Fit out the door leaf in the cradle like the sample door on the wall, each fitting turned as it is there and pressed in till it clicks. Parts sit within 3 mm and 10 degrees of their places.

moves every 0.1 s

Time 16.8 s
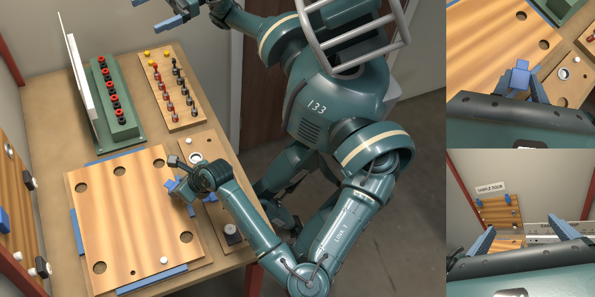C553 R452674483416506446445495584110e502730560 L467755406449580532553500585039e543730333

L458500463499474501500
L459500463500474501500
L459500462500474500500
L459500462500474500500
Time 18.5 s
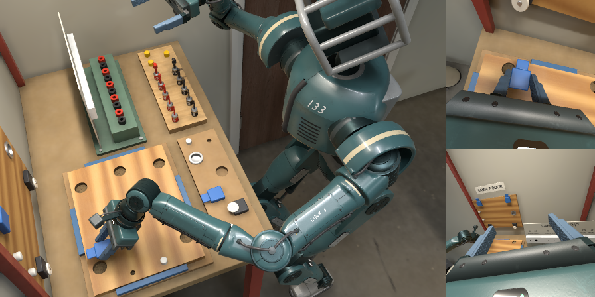C553 R452674483416506446445495584110e502730560 L424759366443579478465501594039e525726349

L493505481
L493506477500501499500
L495506482
L497505492
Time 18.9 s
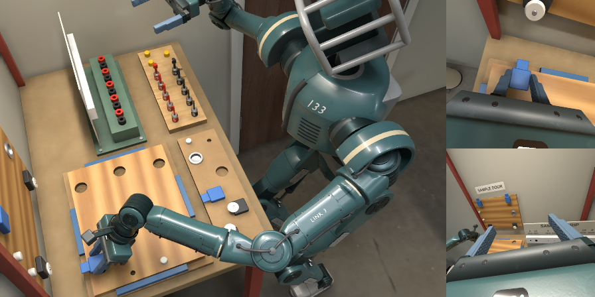C553 R451674483416506446445495584110e502730560 L422761358444580478465501594039e525726349

L499506498
L500508500
L500508500
L500508500
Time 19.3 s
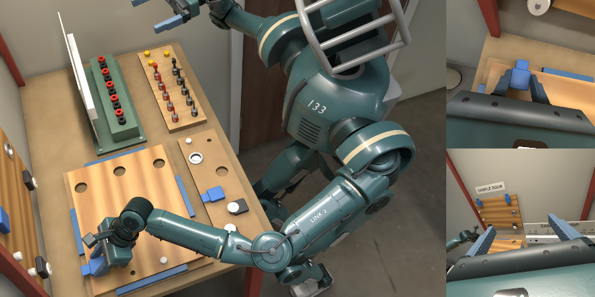C553 R452674483416506446445495584110e502730560 L422764358444580478466501594039e525727349

hold
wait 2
L501507500501500499500
L502513500501499498500
L503519499501499497500
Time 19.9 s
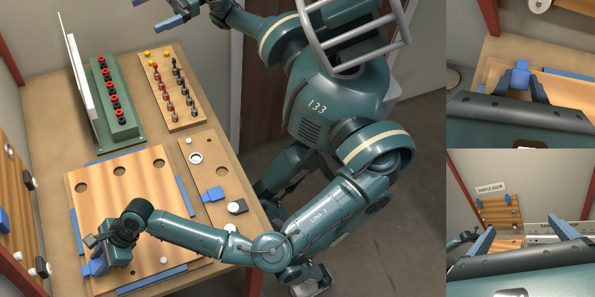C553 R452674484416506446445495584110e502730560 L422765358443579478465501594039e525727350

L504524499501500495500
L504529499501500494500
L505533499501499493500
L505533499
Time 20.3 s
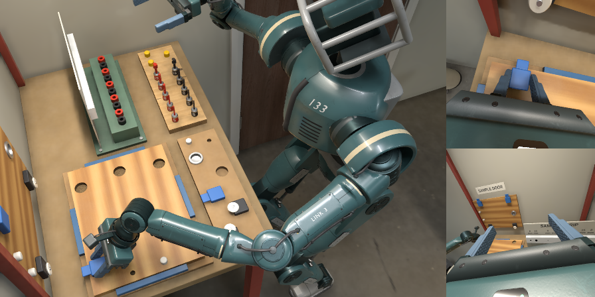C553 R452674484416506446445495584110e502730560 L422765358443579478465501594039e525727350

L504531499
L503522499501500495500
L502512500501500497500
L501505500501500498500
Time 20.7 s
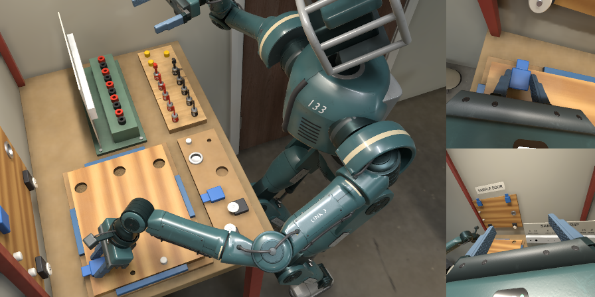C553 R452674484416506446445495584110e502730560 L422765358443579478465501594039e525728350

L500500500500500499500
L500498500
hold
hold
L500498500500500500510
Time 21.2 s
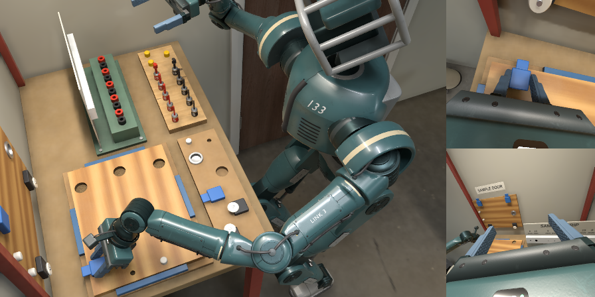C553 R451674483416506446445495584110e502729560 L422765358443579478465501594039e526727349

hold
hold
hold
L500499501
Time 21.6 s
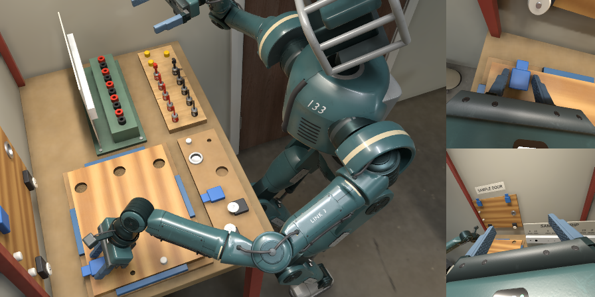C553 R451674483416506446445495584110e502729560 L422764358443579478465501594049e526727349

L500490501
L501481501
L505481506500501500500
L510487514500503499507
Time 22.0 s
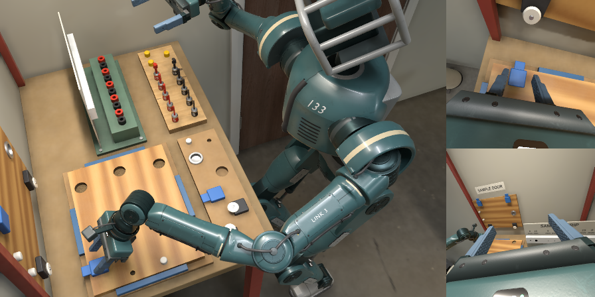C553 R452674483416506446445495584110e502729560 L423757360443579479466501594049e525725348

L517493527500505499500
L524498539501506499500
L529501544501507499500
L530501546500508499500
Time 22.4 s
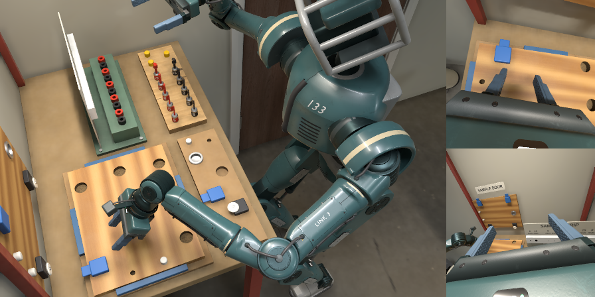C553 R452674483416506446445495584110e502730560 L432756374442580484474500597056e528726345

L530502546500508499500
L530501547500508499500
L530501547500508499500
L530501547500508499500
